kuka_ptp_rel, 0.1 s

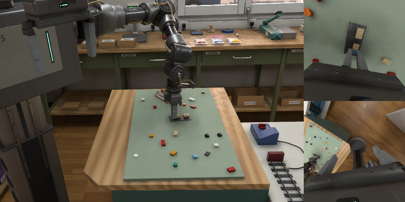R joints 153 0 -127 95 -47 60 -173, 453 -43 1362, 0 0 -100, 0 -100 0, 110. L joints 79 90 -117 119 -56 -17 -16, 258 530 899, 0 0 -100, 77 -64 0, 15. Torso joints 848. Base. Camera 970 -316 1545, -63 63 -46, 72 70 -3

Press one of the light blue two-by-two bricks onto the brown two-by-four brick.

R: PTP_REL {A1 0.04, A2 0.19, A3 0.04, A4 0.24, A5 0.01, A6 -0.12, A7 0.05}
L: PTP_REL {A1 0.02, A2 0.07, A3 0.09, A4 0.31, A5 -0.17, A6 -0.25, A7 0.23}
L: GRIP(29.8)
